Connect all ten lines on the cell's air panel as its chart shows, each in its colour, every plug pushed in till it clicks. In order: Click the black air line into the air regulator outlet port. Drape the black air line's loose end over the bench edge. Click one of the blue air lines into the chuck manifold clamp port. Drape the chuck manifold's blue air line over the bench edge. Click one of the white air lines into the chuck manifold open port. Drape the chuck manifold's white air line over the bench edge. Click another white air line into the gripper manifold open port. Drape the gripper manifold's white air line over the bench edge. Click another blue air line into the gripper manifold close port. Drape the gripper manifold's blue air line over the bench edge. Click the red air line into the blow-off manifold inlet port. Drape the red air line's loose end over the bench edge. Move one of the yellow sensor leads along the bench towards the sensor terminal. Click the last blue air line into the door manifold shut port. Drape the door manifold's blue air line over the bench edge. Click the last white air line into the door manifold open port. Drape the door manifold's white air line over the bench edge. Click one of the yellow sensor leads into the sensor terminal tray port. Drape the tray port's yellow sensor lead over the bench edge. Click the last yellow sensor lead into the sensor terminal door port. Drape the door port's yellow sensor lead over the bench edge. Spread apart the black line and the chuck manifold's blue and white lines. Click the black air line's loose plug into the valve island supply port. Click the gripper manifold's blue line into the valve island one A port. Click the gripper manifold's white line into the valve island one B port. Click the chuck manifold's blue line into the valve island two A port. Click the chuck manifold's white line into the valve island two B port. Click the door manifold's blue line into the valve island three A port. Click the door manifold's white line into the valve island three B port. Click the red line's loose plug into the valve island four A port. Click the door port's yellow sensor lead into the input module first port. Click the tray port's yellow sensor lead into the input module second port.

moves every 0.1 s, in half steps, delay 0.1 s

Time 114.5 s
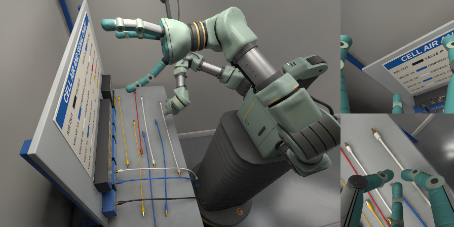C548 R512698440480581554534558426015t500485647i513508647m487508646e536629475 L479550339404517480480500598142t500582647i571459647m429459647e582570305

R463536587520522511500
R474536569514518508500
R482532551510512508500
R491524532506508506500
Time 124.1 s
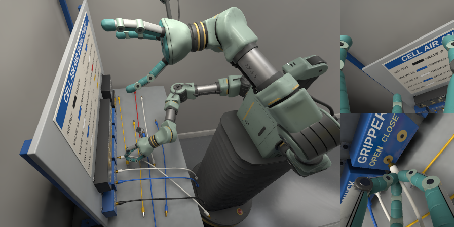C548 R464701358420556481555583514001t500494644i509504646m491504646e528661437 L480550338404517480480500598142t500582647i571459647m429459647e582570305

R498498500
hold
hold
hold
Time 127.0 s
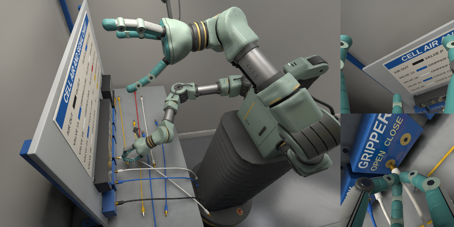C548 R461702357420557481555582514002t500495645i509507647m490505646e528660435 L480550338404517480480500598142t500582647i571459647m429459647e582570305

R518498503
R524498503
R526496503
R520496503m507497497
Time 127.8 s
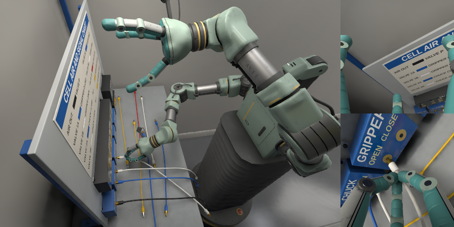C548 R465702358420556481555583514000t500494648i508505648m491505648e528661437 L480550338404517480480500598142t500582647i571459647m429459647e582570305

Ri492495498m508496498
R504498500500502502500t500516491i480488486m520488486
R506500498500504504500t500530479i463478466m536479467
R510502496498506508500t500540464i454473443m545474444
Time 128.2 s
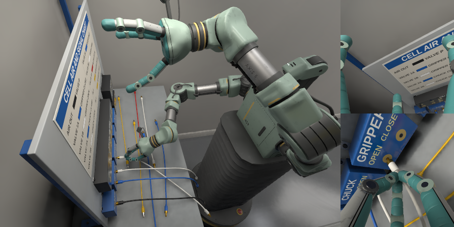C548 R465702358419556481554583513000t500496648i507504649m493504649e529662437 L480550338404517480480500598142t500582647i571459647m429459647e582570305

R512502496498508508500t500539465i455474444m545474445
R514502496498508508500t500538466
Rt500537467
hold
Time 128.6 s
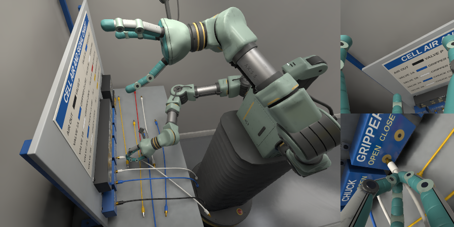C548 R466702358416552485551586510000t500498647i506504649m493504649e529665435 L479550338404518480480500598142t500582647i571459647m429459647e582570305

Rm545474446
hold
hold
hold
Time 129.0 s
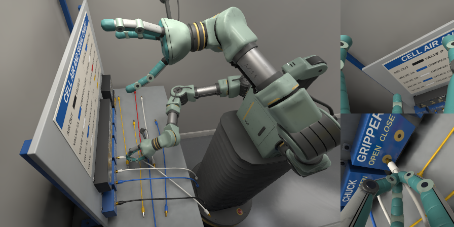C548 R466702358415551485550586510000t500498647i506504649m493504649e529665435 L479550338404518480480500598142t500582647i571459647m429459647e582570305

R510500496500500502500
R514502496500502502500
R518504497500504504500
R518504497498504504500
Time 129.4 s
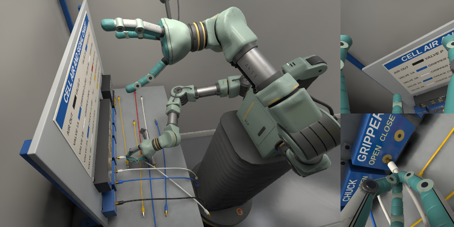C548 R466702357415550486549586509000t500498647i506505649m493504649e530666434 L479550338404517480480500598142t500582647i571459647m429459647e582570305

R510498498500504504500i456473445
hold
L502498500
hold
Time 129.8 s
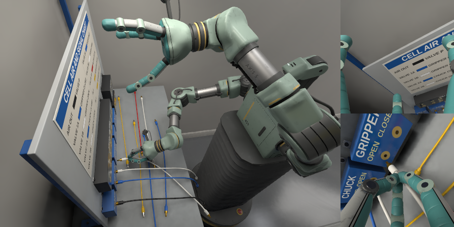C548 R468703357414549487548587508000t500498647i506505649m493504649e530667434 L480550338404517480480500598142t500582647i571459647m429459647e582570305

hold
hold
hold
hold
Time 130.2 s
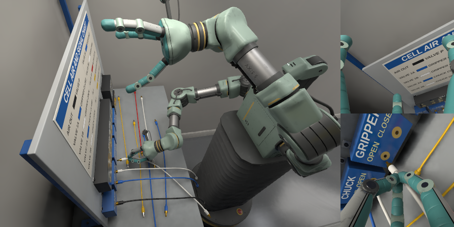C548 R468703357414549488548587508000t500498647i506505649m493504649e530667434 L480550338404517480480500598142t500582647i571459647m429459647e582570305

R500494502500504498500
R498490504500508498500
R498488506500510496500
R498488506500510496500
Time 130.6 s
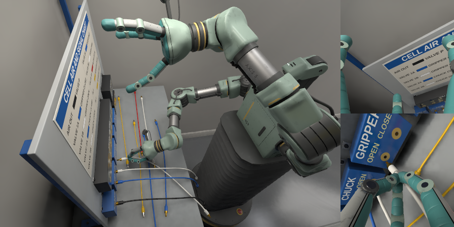C548 R468702358414550490549587507000t500498647i506505649m493504649e530667432 L480550338404517480480500598142t500582647i571459647m429459647e582570305

hold
R500492504
R502494502500502500500
hold
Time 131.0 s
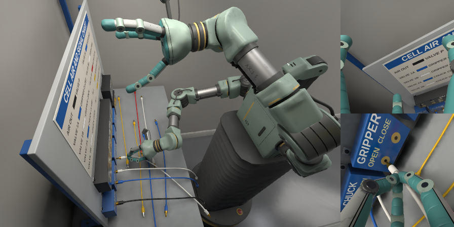C548 R467701358414551493551586505000t500498647i506505649m493504649e530667432 L480550338404517480480500598142t500582647i571459647m429459647e582570305

hold
hold
hold
R502500500
hold
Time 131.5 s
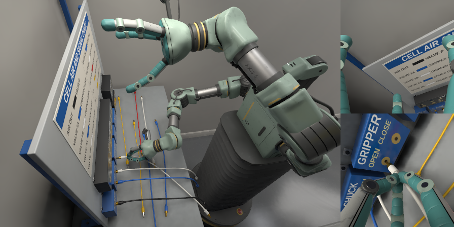C548 R467701358414551494551586505000t500498647i506505649m493504649e530667431 L480550338404517480480500598142t500582647i571459647m429459647e582570305

R498500498
R494498498
R490496498
R488496498
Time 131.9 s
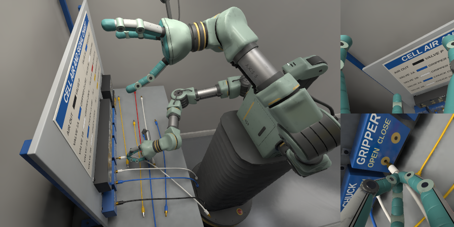C548 R466702358414551493551586505000t500498647i506505649m494505649e530667431 L480550338404517480480500598142t500582647i571459647m429459647e582570305

R488496500
R490496500
hold
hold
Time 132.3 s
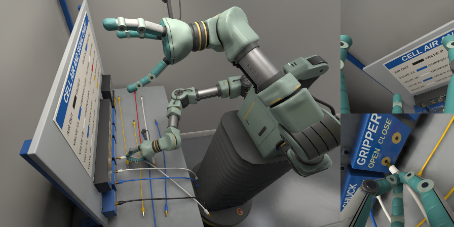C548 R466702358415552493551586505000t500499646i506505649m494505649e530666430 L480550338404517480480500598142t500582647i571459647m429459647e582570305

hold
R498496502
R504496502
R508496504
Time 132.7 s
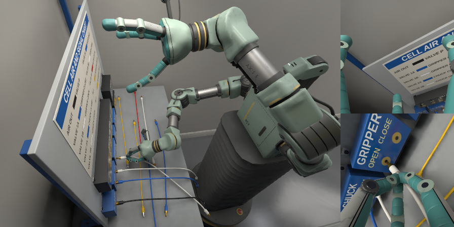C548 R466702358415552493551586505000t500499646i505505649m494505649e530666431 L480550338404517480480500598142t500582647i571459647m429459647e582570305

R512498502m544473445
R516498505
R518498503
R516496503
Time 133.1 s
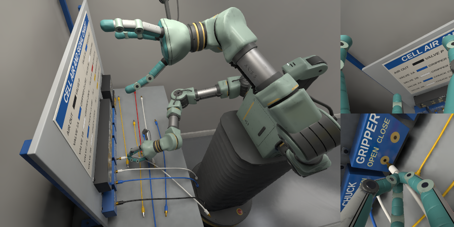C548 R468702358414551493551586505000t500498646i505505649m494505649e530667431 L479550338404518480480500598142t500582647i571459647m429459647e582570305

hold
hold
hold
hold
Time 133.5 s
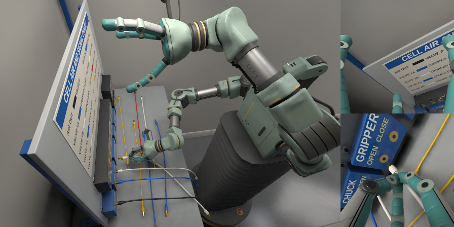C548 R469702358414551493551586505000t500498646i505505649m494505649e530668432 L480550338404517480480500598142t500582647i571459647m429459647e582570305

hold
R502494502500502502500
R500492504500502504500
R498490504500502506500
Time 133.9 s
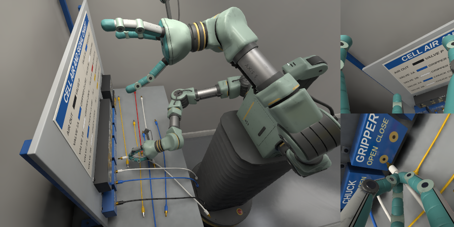C548 R469701359414550494550586504000t500498646i505505649m494505649e530668431 L480550338404517480480500598142t500582647i571459647m429459647e582570305

R498492504500502506500
hold
R502496502
hold
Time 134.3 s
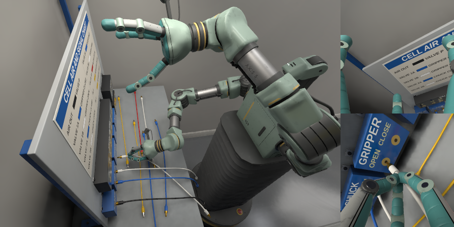C548 R468701359412548495548588504000t500498646i505505649m494505649e530668432 L480550338404517480480500598142t500582647i571459647m429459647e582570305

hold
hold
R502496500
hold
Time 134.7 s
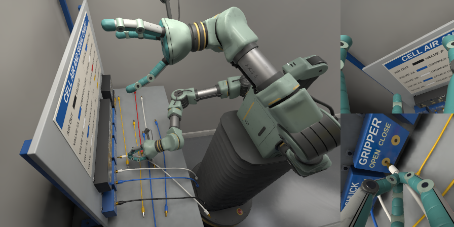C548 R468701359412548495548588504000t500498646i505505649m494505649e530668432 L480550338404517480480500598142t500582647i571459647m429459647e582570305

R498494500
R494496498
R490496498
R490496498
hold
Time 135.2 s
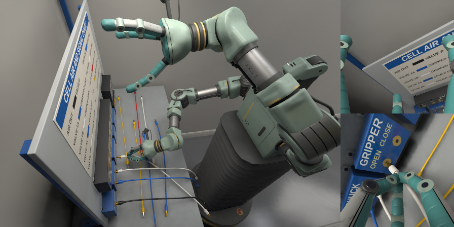C548 R467701359412548495548588504000t500498646i505505649m494505649e530667431 L480550338404517480480500598142t500582647i571459647m429459647e582570305

hold
hold
hold
hold
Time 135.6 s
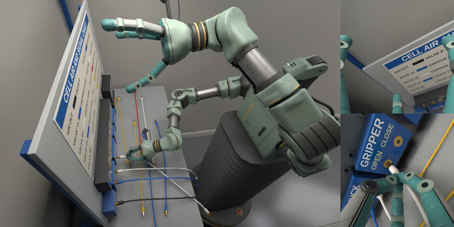C548 R466700359412548495548588504000t500498646i505505649m494505649e530667431 L480550338404517480480500598142t500582647i571459647m429459647e582570305

hold
R498498500
R494498500
R492498500
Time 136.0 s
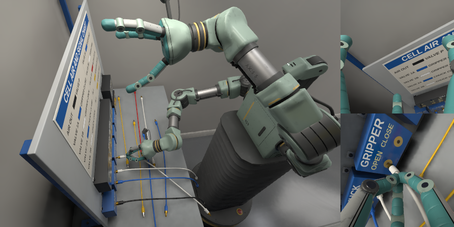C548 R466700359413548495548588504000t500498646i505505649m494505649e530667431 L480550338404517480480500598142t500582647i571459647m429459647e582570305

R490496500
R490496500
R488496498
hold
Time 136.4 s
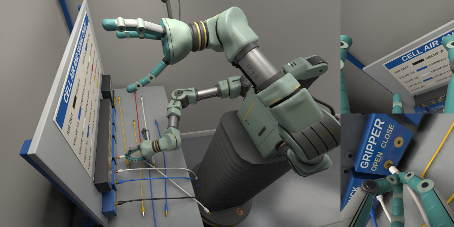C548 R465701358413548495548587504000t500499646i505505649m494505649e530667430 L480550338404517480480500598142t500582647i571459647m429459647e582570305

hold
hold
R496496502
hold
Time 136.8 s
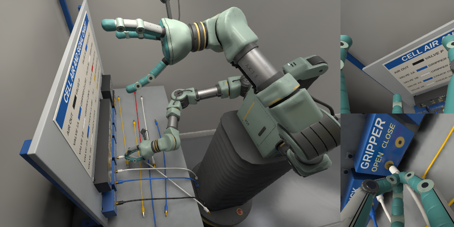C548 R464701358413549495548587504000t500499646i505505649m494505649e530667430 L480550338404517480480500598142t500582647i571459647m429459647e582570305

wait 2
R498496502t500532473i460475454m541475454
R500496502t500513488i477485478m524485478
R502496502t500491498i501498495m500499495
R502498502t500485501i509503499m492503498
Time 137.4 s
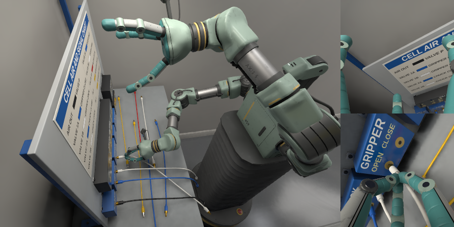C548 R464701358413548495548588504000t500495645i507504646m493504647e530667430 L480550338404517480480500598142t500582647i571459647m429459647e582570305

R502500502498498508500i510505500m491505499
R500502502497496516500i508505501
R498506502495490528500t500498500i503502500m497502500
R496510502495488536500m500500501
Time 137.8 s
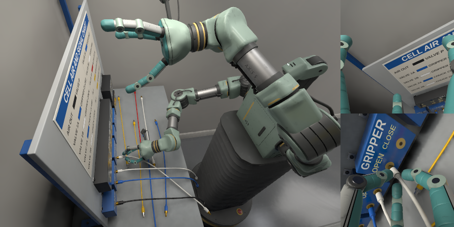C548 R463701358409541492541591503019t500483647i515509646m485509646e530668432 L480550338404517480480500598142t500582647i571459647m429459647e582570305

R494514502493484540500
R492512500493484540500
R492510500495486534500
R496506500497490528500
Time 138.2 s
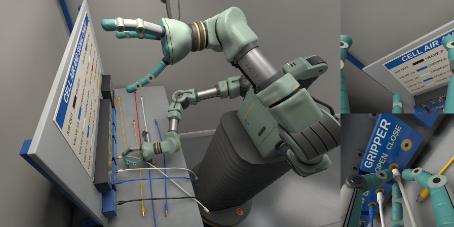C548 R461703358403519483519598502018t500483646i515509646m485508647e532674435 L480550338404517480480500598142t500582647i571459647m429459647e582570305

R500502502497494518500
hold
hold
Rt500504500i497498500m505498499
